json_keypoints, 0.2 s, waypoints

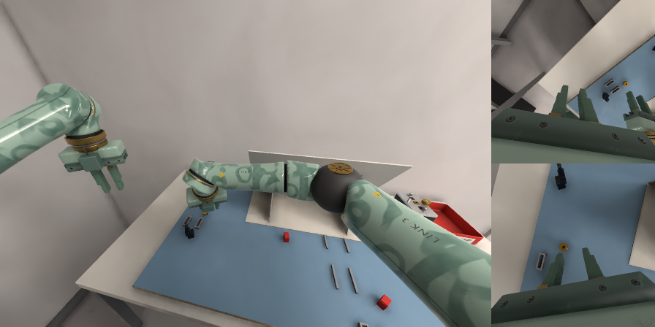R 599 53 73, 41 4 -91, 10 -100 1, 36. L 576 299 209, 0 0 -100, 25 -97 0, 20. Base. Head -8 31. Camera 177 -12 494, 85 -12 -52, -14 -99 0
{"right": {"points": [549.5, 49.3, 181.7, 596.3, 81.1, 72.3, 601.8, 25.8, 72.7]}, "left": {"points": [576.2, 298.6, 328.8, 581.3, 279.1, 208.8, 571.4, 318.2, 208.8]}, "base": [0.0, 0.0, 0.000], "head": [-0.139, 0.542]}

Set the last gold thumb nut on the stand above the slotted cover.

{"right": {"points": [567.6, 64.9, 168.8, 614.2, 101.0, 60.6, 623.3, 46.2, 60.6]}, "left": {"points": [576.3, 298.3, 328.8, 581.3, 278.7, 208.8, 571.4, 317.8, 208.8]}, "base": [0.0, 0.1, 0.000]}
